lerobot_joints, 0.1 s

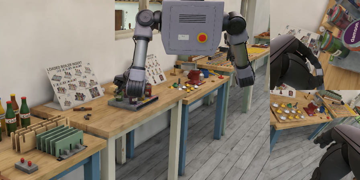R joints 14 19 127 17 -98 11, 496 -330 317, 6 0 -100, 100 0 6, 96, tips 15 -12 123, 26 105 124, 5 106 125, -16 106 122, -40 102 103. L joints -26 6 117 -39 -56 34, 338 400 133, 6 42 -91, -90 -37 -23, 4, tips 15 -33 124, 22 -60 125, 5 -45 63, -12 -43 55, -28 -40 51. Torso joints 732. Base. Camera -1636 159 709, 96 6 -28, 7 -100 2
{"right_j1.pos": 14.0, "right_j2.pos": 19.1, "right_j3.pos": 126.5, "right_j4.pos": 17.3, "right_j5.pos": -98.2, "right_j6.pos": 11.4, "right_grip.pos": 100, "right_thumb_x.pos": 15.0, "right_thumb_y.pos": -12.1, "right_thumb_z.pos": 123.1, "right_index_x.pos": 25.9, "right_index_y.pos": 105.4, "right_index_z.pos": 124.4, "right_middle_x.pos": 5.0, "right_middle_y.pos": 106.3, "right_middle_z.pos": 125.3, "right_ring_x.pos": -16.1, "right_ring_y.pos": 106.2, "right_ring_z.pos": 121.7, "right_little_x.pos": -39.7, "right_little_y.pos": 102.0, "right_little_z.pos": 103.2, "left_j1.pos": -26.4, "left_j2.pos": 6.1, "left_j3.pos": 116.8, "left_j4.pos": -39.5, "left_j5.pos": -55.9, "left_j6.pos": 34.5, "left_grip.pos": 5, "left_thumb_x.pos": 14.6, "left_thumb_y.pos": -33.2, "left_thumb_z.pos": 124.1, "left_index_x.pos": 21.6, "left_index_y.pos": -60.4, "left_index_z.pos": 125.4, "left_middle_x.pos": 5.0, "left_middle_y.pos": -44.9, "left_middle_z.pos": 62.7, "left_ring_x.pos": -11.8, "left_ring_y.pos": -42.9, "left_ring_z.pos": 55.4, "left_little_x.pos": -27.6, "left_little_y.pos": -39.5, "left_little_z.pos": 51.0, "t1.pos": 732.0, "forward.pos": 0.0, "left.pos": 0.0, "turn_left.pos": 0.0}

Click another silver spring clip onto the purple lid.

{"right_j1.pos": 14.0, "right_j2.pos": 19.1, "right_j3.pos": 126.6, "right_j4.pos": 17.3, "right_j5.pos": -98.2, "right_j6.pos": 11.4, "right_grip.pos": 100, "right_thumb_x.pos": 15.0, "right_thumb_y.pos": -12.0, "right_thumb_z.pos": 123.1, "right_index_x.pos": 25.9, "right_index_y.pos": 105.4, "right_index_z.pos": 124.4, "right_middle_x.pos": 5.0, "right_middle_y.pos": 106.3, "right_middle_z.pos": 125.3, "right_ring_x.pos": -16.1, "right_ring_y.pos": 106.2, "right_ring_z.pos": 121.8, "right_little_x.pos": -39.7, "right_little_y.pos": 102.0, "right_little_z.pos": 103.2, "left_j1.pos": -22.4, "left_j2.pos": 8.7, "left_j3.pos": 121.6, "left_j4.pos": -25.3, "left_j5.pos": -66.0, "left_j6.pos": 28.0, "left_grip.pos": 0, "left_thumb_x.pos": 16.2, "left_thumb_y.pos": -43.1, "left_thumb_z.pos": 121.5, "left_index_x.pos": 20.6, "left_index_y.pos": -50.2, "left_index_z.pos": 122.1, "left_middle_x.pos": 5.0, "left_middle_y.pos": -44.9, "left_middle_z.pos": 62.6, "left_ring_x.pos": -11.6, "left_ring_y.pos": -42.1, "left_ring_z.pos": 56.0, "left_little_x.pos": -27.4, "left_little_y.pos": -39.6, "left_little_z.pos": 50.9, "t1.pos": 732.0, "forward.pos": 0.1, "left.pos": 0.0, "turn_left.pos": 0.0}
